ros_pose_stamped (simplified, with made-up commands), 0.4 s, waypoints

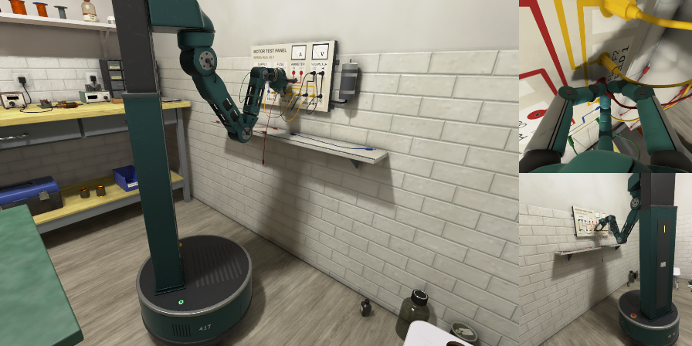R 526 276 1015, 51 64 -57, -76 3 -65, 5, tips 0 -7 149, 11 6 152, -12 7 152. Base. Camera -40 -1054 1133, 30 88 -37, 95 -32 1
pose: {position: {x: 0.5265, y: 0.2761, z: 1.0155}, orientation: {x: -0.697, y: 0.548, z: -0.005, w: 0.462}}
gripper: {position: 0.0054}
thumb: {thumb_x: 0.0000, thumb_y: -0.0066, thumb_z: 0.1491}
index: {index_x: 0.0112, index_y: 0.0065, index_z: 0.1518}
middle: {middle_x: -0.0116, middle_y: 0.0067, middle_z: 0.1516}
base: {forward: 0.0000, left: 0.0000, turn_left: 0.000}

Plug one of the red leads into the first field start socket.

pose: {position: {x: 0.5277, y: 0.2769, z: 1.0144}, orientation: {x: -0.697, y: 0.548, z: -0.006, w: 0.463}}
gripper: {position: 0.0000}
thumb: {thumb_x: 0.0000, thumb_y: -0.0057, thumb_z: 0.1482}
index: {index_x: 0.0003, index_y: 0.0005, index_z: 0.1458}
middle: {middle_x: -0.0011, middle_y: 0.0017, middle_z: 0.1459}
base: {forward: 0.0005, left: 0.0000, turn_left: 0.000}
